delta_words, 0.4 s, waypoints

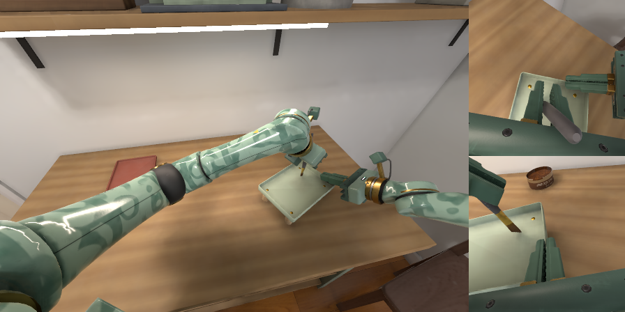R 293 433 366, -53 47 71, 81 1 59, 2. L 225 366 384, 54 74 40, 59 1 -81, 11. Base. Head 19 43. Camera 497, 0 68 73, 100 0 0

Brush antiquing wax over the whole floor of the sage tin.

R down 2 tipaway 0 close 2 L right 1 down 2 away 31 tipaway 0 close 11 B500500500
